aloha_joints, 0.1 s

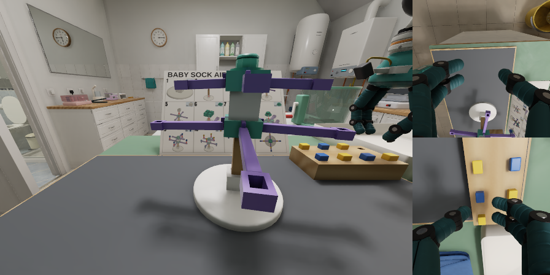R joints 86 82 -71 96 98 -86 34, 482 -368 123, 0 -1 -100, 100 -2 0, 28, tips 0 -23 145, 12 22 146, -12 22 147. L joints 120 90 -86 94 -67 103 26, 433 376 311, 0 0 -100, 100 -9 0, 46, tips 0 32 145, 12 -31 147, -12 -31 146. Torso joints 469. Base. Head 0 20. Camera 200 0 210, 94 0 -34, 0 -100 0
[2.090, 1.572, -1.493, 1.645, -1.169, 1.806, 0.456, 0.36, 0.000, 0.032, 0.145, 0.012, -0.031, 0.147, -0.012, -0.031, 0.146, 1.497, 1.428, -1.246, 1.671, 1.704, -1.500, 0.600, 0.22, 0.000, -0.023, 0.145, 0.012, 0.022, 0.146, -0.012, 0.022, 0.147, 0.469, 0.000, 0.000, 0.000, 0.000, 0.352]

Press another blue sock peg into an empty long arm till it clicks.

[2.090, 1.572, -1.494, 1.646, -1.169, 1.806, 0.456, 0.36, 0.000, 0.033, 0.145, 0.012, -0.031, 0.147, -0.012, -0.031, 0.146, 1.483, 1.430, -1.247, 1.673, 1.697, -1.486, 0.582, 0.22, 0.000, -0.023, 0.145, 0.012, 0.022, 0.146, -0.012, 0.022, 0.147, 0.470, 0.000, 0.000, 0.000, 0.000, 0.351]
